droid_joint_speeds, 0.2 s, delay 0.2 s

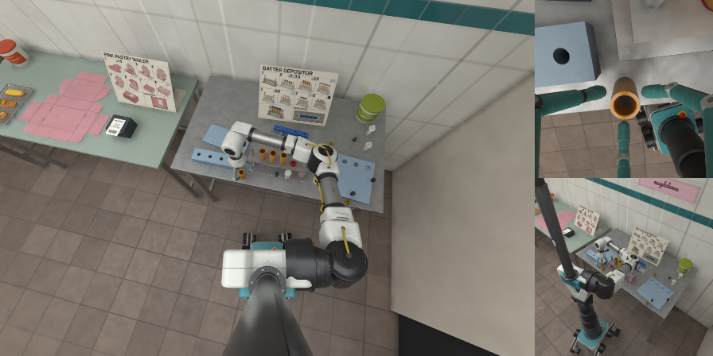R joints 73 6 -85 79 -108 90 32, 468 138 68, 0 0 -100, -76 -65 0, 48, tips 0 -31 200, 27 15 199, -26 15 199. Torso joints 446. Base. Head 0 69. Camera 38 -3 1095, 36 0 -93, 0 -100 0

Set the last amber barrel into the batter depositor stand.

[0.00, 0.00, 0.00, 0.00, 0.00, 0.00, 0.00, 0.78, 0.000, 0.022, 0.000, -0.015, -0.007, 0.000, 0.019, -0.015, 0.004, 0.000, 0.000, 0.000, 0.00, 0.00, 0.00]
